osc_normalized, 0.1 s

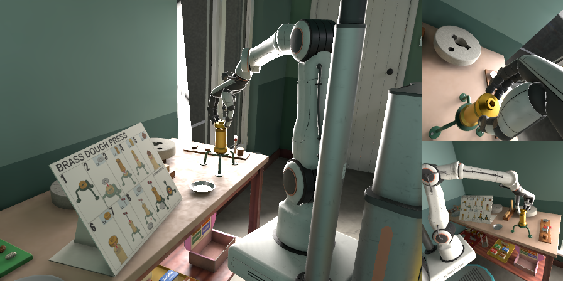R 590 -226 207, 0 0 -100, 99 -14 0, 48, tips 22 32 176, 34 101 178, 9 101 178, -14 61 79, -31 59 72. Base. Camera -324 776 548, 66 -68 -30, -71 -70 2

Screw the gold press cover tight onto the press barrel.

[-0.001, 0.000, -0.015, 0.000, 0.000, 0.000, 0.51, 0.000, 0.000, 0.000, 0.000, 0.000, 0.000, 0.000, 0.000, 0.000, 0.000, 0.000, 0.000, 0.000, 0.000, 0.000, 0.000, 0.000, 0.000]
